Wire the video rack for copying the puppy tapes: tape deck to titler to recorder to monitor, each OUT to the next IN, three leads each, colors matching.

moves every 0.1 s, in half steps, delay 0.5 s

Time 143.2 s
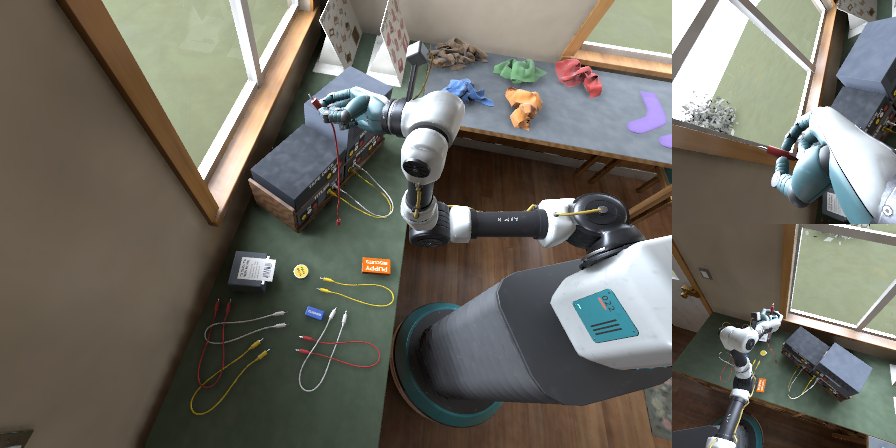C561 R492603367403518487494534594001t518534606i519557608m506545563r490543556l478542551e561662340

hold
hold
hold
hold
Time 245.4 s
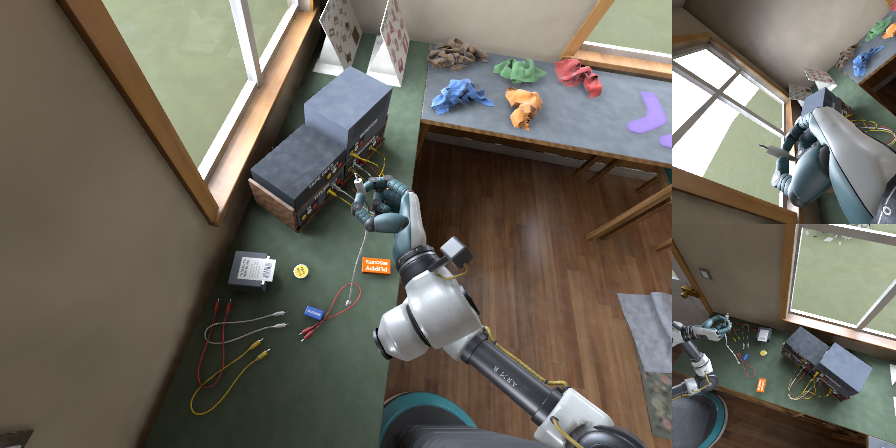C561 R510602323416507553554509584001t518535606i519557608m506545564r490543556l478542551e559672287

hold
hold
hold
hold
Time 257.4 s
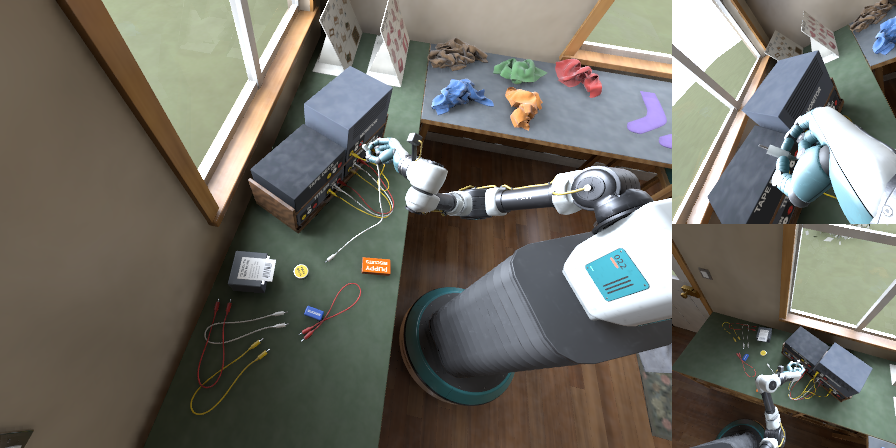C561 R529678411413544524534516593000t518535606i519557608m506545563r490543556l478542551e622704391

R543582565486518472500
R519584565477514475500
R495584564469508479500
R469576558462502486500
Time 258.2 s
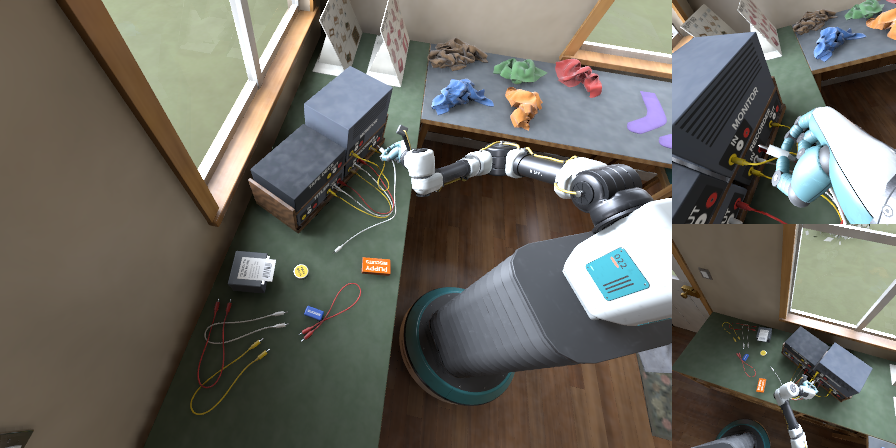C561 R547709436438572531558516580000t518535606i519557608m506545563r490543556l478542551e638687417

R484514510484494500500
R492506503t502507497i501492496l500500499
Rt501504498i500495497
Rt501503499i500496498
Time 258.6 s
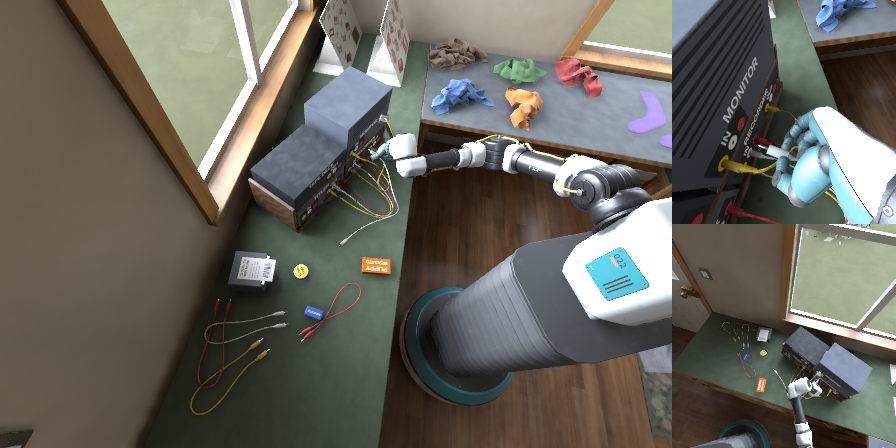C561 R540723446442581511559532574000t518535606i519557608m506545563r490543556l478542551e633684418

hold
R502496498t501504499m500500501l501500501
hold
hold
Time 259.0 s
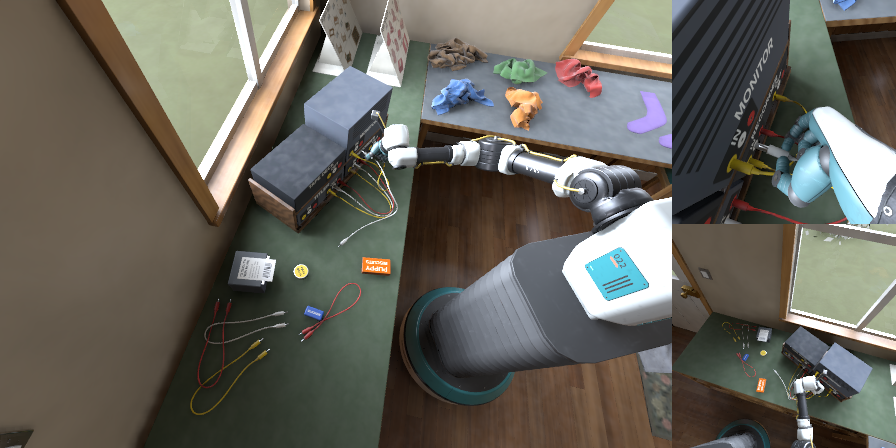C561 R536727448442582499557541571000t518535606i519557608m506545563r490543556l478542551e629684417

R502496500
hold
hold
hold
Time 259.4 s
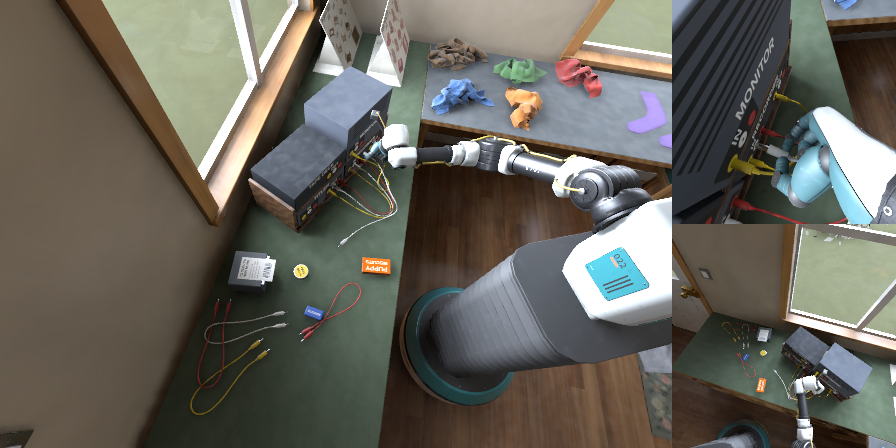C561 R536727448442582499557541572001t518535606i518557608m506545563r490543556l478542551e629684417

R497496504500494500500
R493496509498488498500
R488498512498486498500
R486498512498486498500
R487498508498490500500
R489496507
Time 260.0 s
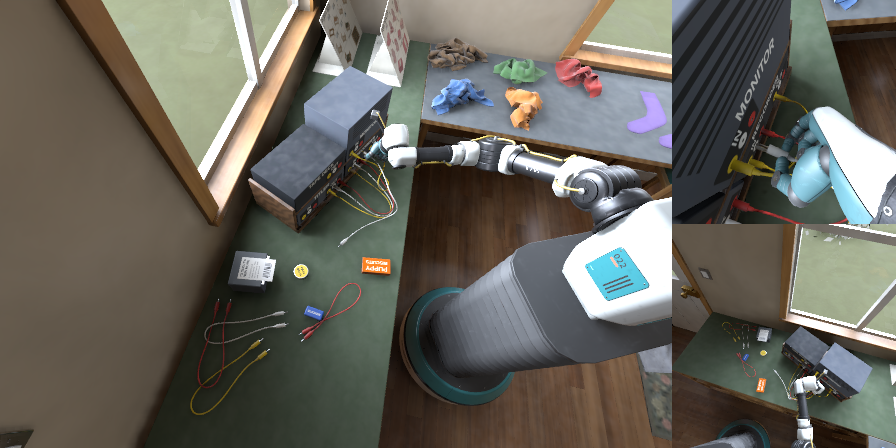C561 R536727448442582499557541572001t518535606i518557608m506545563r489543556l478542551e629684417

R491496505
R493496505
R495496503
hold
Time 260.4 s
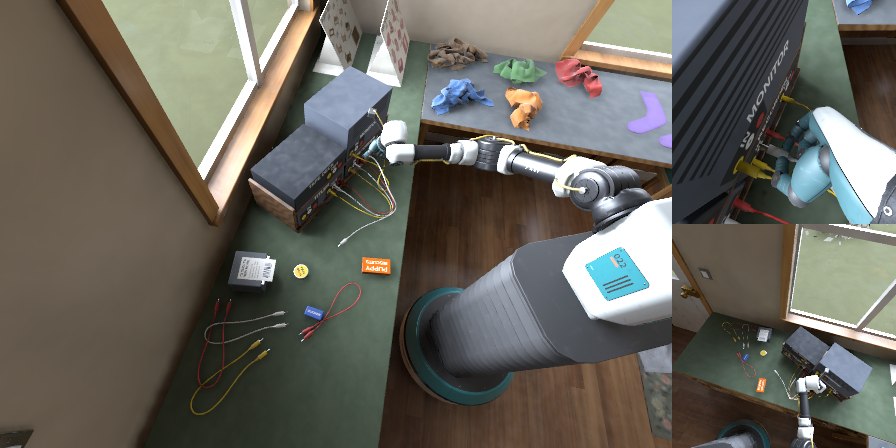C561 R534728451444582494551541576001t518535606i518557608m506545563r489543556l478542551e627684416

hold
hold
R500496500t501508497i502493496m500500501r500500501
R498494502500502500500t501512494i502489493
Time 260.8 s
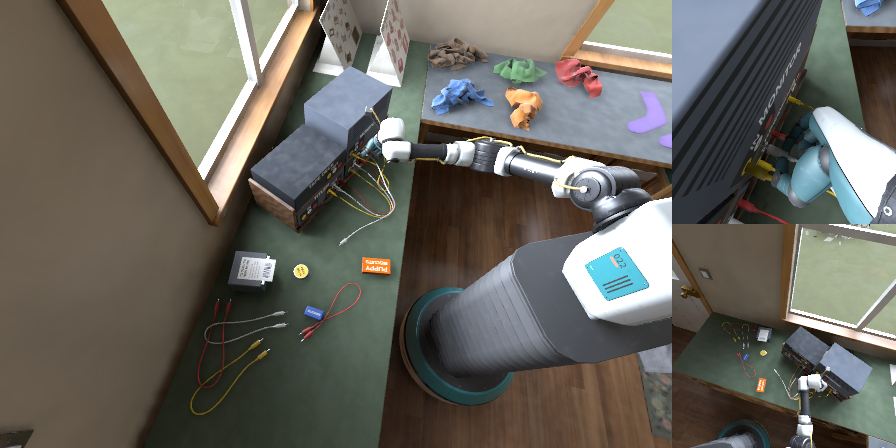C561 R532728452444582492550541576001t518535606i518557608m506545563r489543556l478542551e625684415

R493492503t502514493i503487492
R492492503500504498500t502515492i503486491m500500499r500500499
R489492505t503517490i504483489
R487492506t503520488i504481486
R487494504500502500500t504522485i505479483
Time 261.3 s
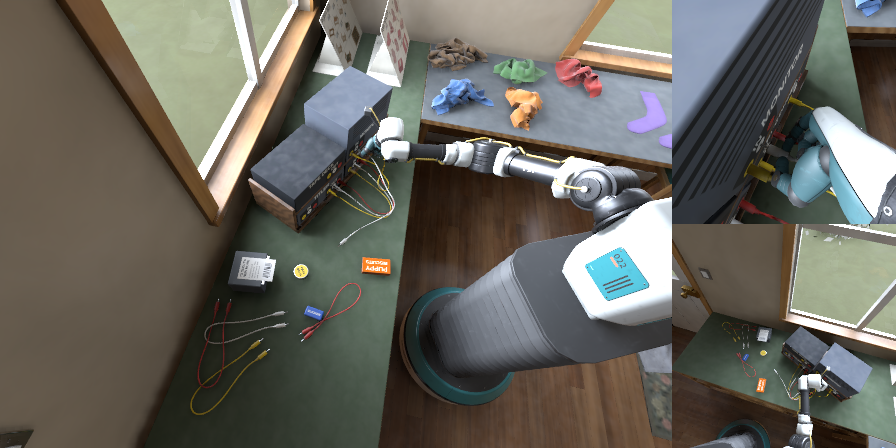C561 R531728452444582492550541576001t518535606i519557608m506545564r490543556l478542551e624685414

R487492504t505524483i506477481
R485492506500502500500t505526481i506475478l500500499
R483492508
R485492508
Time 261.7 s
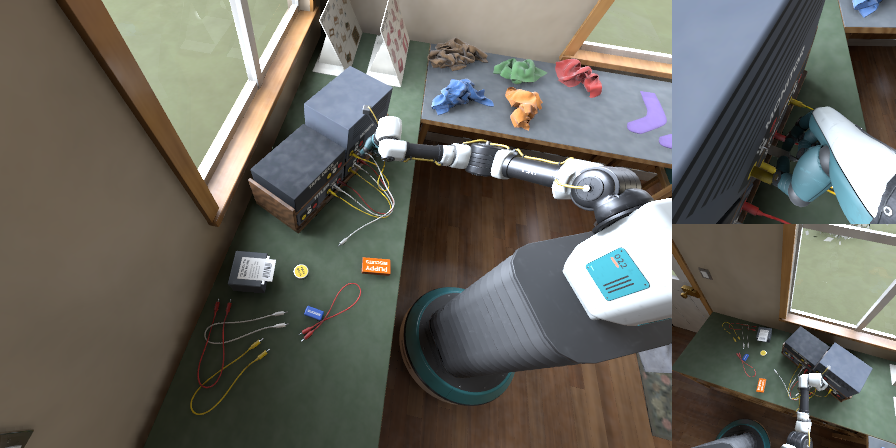C561 R530727453445583493552541575000t517536606i518557608m506545563r490543556l478542551e620685411

hold
R489492505502500502500
hold
hold
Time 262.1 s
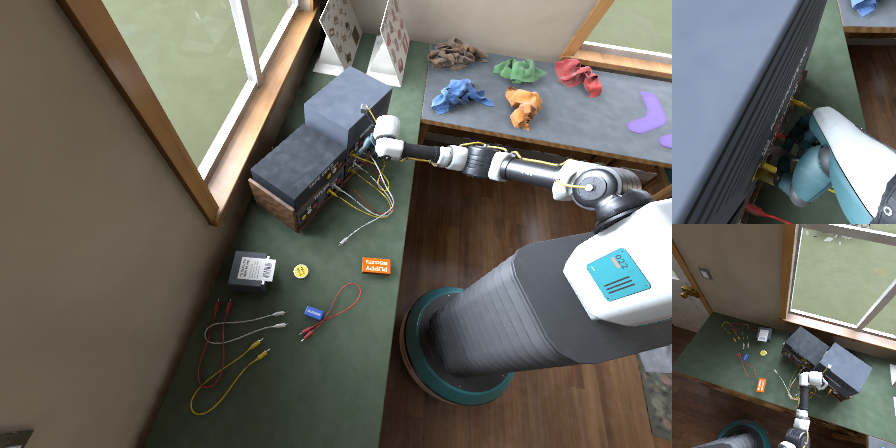C561 R529727454445583493553541574000t517537606i518557608m506545563r490543556l478542551e618686410

R495492503502496502500
R502494502501494504500
R506496501503494505500
R508496497502494502500
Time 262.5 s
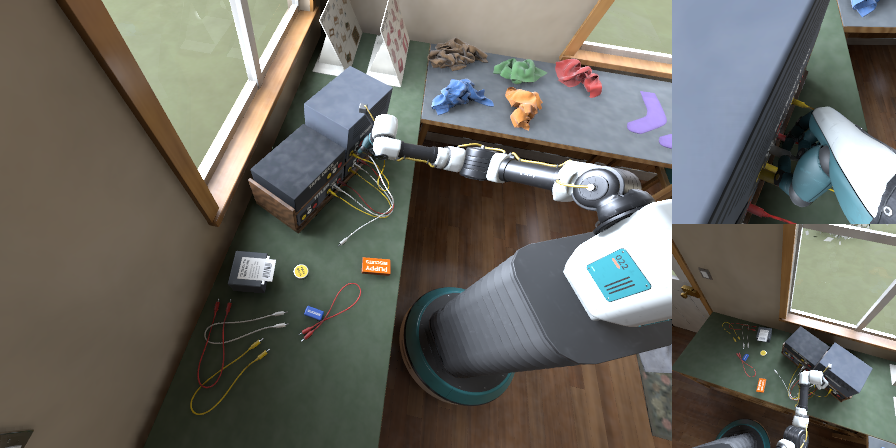C561 R528727454445584493554541574000t516537606i518558608m506545563r490543556l478542551e616686408

R508496497
hold
Ri506475479
hold
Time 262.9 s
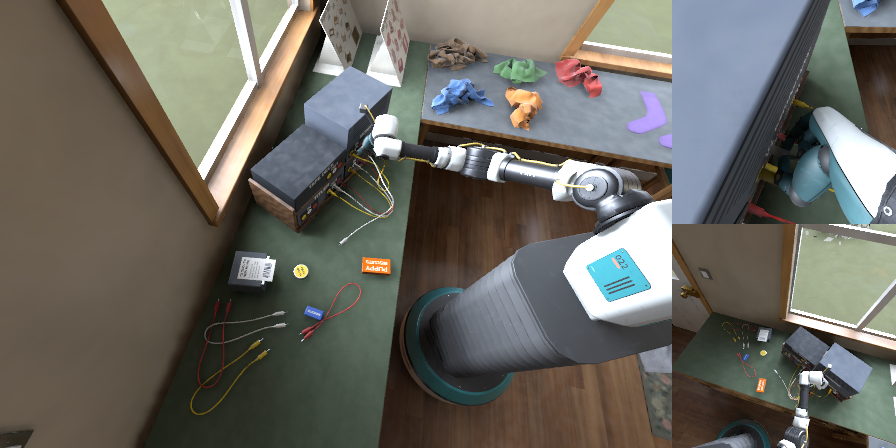C561 R528727454445583493552541574000t516537606i518558608m506545563r490543556l478542551e618686409

hold
R504494499
hold
hold
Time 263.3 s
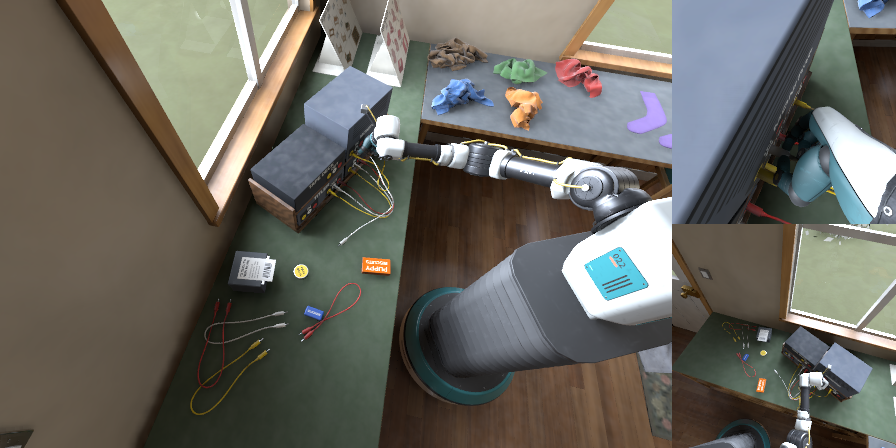C561 R529727454444583492550541576000t517537606i518557608m506545563r490543556l478542551e620685412

hold
Rt502517489i503483489
Rt500503499i500496499
Rt500498500i500502500
R504496499t500496500i499504499
Rt500493500i499508499m500500502r500499501l500499501
Rt500491501i499507499m500499505r500497503
Rt500495500m500498507r500498506l500499504
